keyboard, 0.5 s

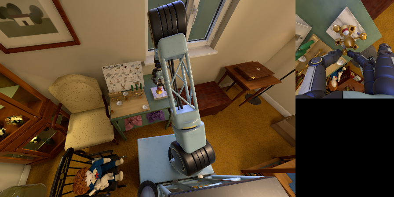R 98 756 721, 2 100 -3, 85 -3 -53, 14, tips 0 -20 175, 30 107 171, 0 17 177, -30 99 175. Base. Head -7 54. Camera 1740, 0 81 58, 100 0 0

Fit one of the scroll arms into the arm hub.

> z5 thumb 0 -1 0 index 0 9 -7 middle 0 3 1 ring 0 16 -10
